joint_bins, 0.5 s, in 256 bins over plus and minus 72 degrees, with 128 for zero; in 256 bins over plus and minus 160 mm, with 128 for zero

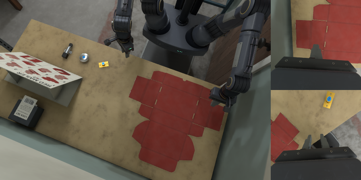R joints -1 7 7 102 -19 67 50, 423 -231 109, 13 7 -99, -59 -80 -13, 30. L joints -26 22 -38 85 -4 62 -9, 520 301 101, 21 0 -98, 0 -100 0, 0. Torso joints 343. Base. Camera 835 -18 1049, -24 -9 -97, -36 93 1

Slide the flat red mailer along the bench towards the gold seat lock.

110 157 125 102 118 120 189 0 152 154 138 94 144 123 116 0 128 128 128 128
